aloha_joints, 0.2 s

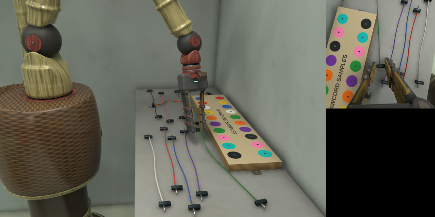R joints 26 13 37 98 -32 28 -86, 484 -294 64, -1 -28 -96, -100 3 0, 28. Torso joints 204. Base. Camera 56 -1056 475, 35 86 -37, 93 -37 0
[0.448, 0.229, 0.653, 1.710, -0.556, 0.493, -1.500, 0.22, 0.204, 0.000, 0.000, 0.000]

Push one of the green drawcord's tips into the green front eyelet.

[0.456, 0.219, 0.633, 1.716, -0.534, 0.510, -1.533, 0.20, 0.204, 0.000, 0.000, 0.000]
